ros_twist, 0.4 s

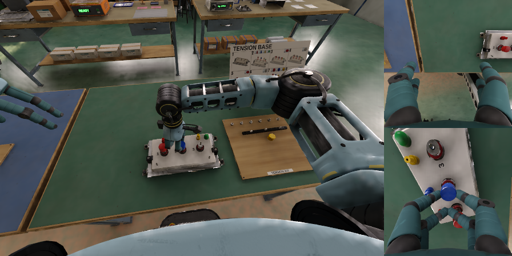R 397 18 95, 0 1 -100, -95 31 1, 20, tips 18 -17 130, 19 19 131, -19 5 127, -19 -5 127. L 379 363 310, 0 0 -100, 0 -100 0, 112, tips 19 66 131, 19 -66 131, -19 -66 131, -19 66 131. Base. Camera 126 -5 569, 57 -8 -82, -13 -99 0

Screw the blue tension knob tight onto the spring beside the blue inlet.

right_twist: {linear: {x: 0.019, y: -0.018, z: 0.000}, angular: {x: -0.01, y: -0.01, z: -1.36}}
right_gripper: {position: 0.005}
right_thumb: {thumb_x: 0.000, thumb_y: 0.000, thumb_z: 0.000}
right_index: {index_x: 0.000, index_y: 0.000, index_z: 0.000}
right_middle: {middle_x: 0.000, middle_y: 0.000, middle_z: 0.000}
right_ring: {ring_x: 0.000, ring_y: 0.000, ring_z: 0.000}
left_twist: {linear: {x: -0.001, y: -0.001, z: 0.000}, angular: {x: 0.00, y: 0.00, z: 0.00}}
left_gripper: {position: 0.112}
left_thumb: {thumb_x: 0.000, thumb_y: 0.000, thumb_z: 0.000}
left_index: {index_x: 0.000, index_y: 0.000, index_z: 0.000}
left_middle: {middle_x: 0.000, middle_y: 0.000, middle_z: 0.000}
left_ring: {ring_x: 0.000, ring_y: 0.000, ring_z: 0.000}
cmd_vel: {linear: {x: 0.000, y: 0.000}, angular: {z: 0.000}}
